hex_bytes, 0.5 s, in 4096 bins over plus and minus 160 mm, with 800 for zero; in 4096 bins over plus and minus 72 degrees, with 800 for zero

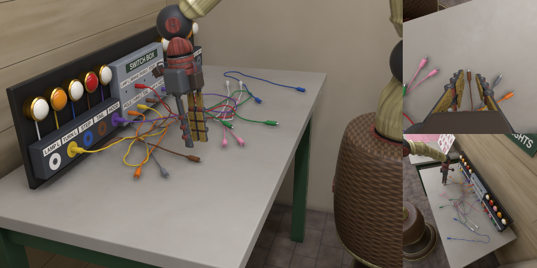R -39 459 992, 11 99 -8, -58 0 -81, 30. Base. Camera 1331, -2 42 91, 100 4 0

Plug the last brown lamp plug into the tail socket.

6F67E7A378088047E3C68800800800
